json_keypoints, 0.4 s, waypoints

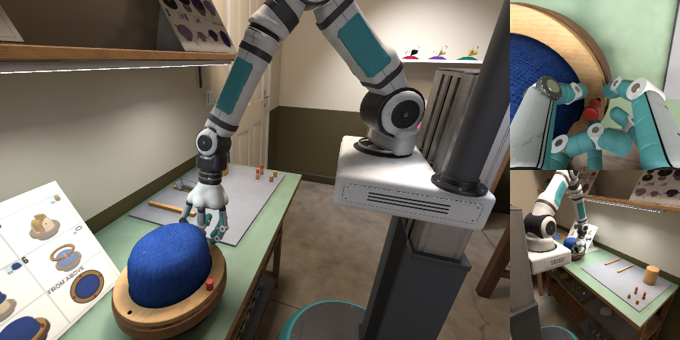R 475 258 908, 3 25 -97, -88 -45 -14, 41, tips 0 -29 147, 28 -9 146, 17 23 146, -17 22 146, 20 7 93. Base. Camera 167 740 1349, 30 -86 -40, -94 -34 2
{"arm": {"points": [471.6, 227.8, 1024.6, 501.4, 271.4, 912.7, 448.1, 244.0, 904.2], "thumb": [0.0, -28.5, 146.6], "index": [27.5, -8.8, 146.4], "middle": [16.7, 23.0, 146.2], "ring": [-16.5, 22.4, 146.1], "little": [20.0, 6.9, 92.8]}, "base": [0.0, 0.0, 0.000]}

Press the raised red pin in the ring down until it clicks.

{"arm": {"points": [471.5, 226.1, 1024.6, 501.4, 269.7, 912.7, 447.7, 242.1, 904.2], "thumb": [0.0, -29.2, 146.6], "index": [27.6, -8.9, 146.4], "middle": [16.8, 22.5, 145.7], "ring": [-16.4, 22.5, 146.1], "little": [20.0, 7.7, 93.1]}, "base": [0.2, -0.3, 0.000]}
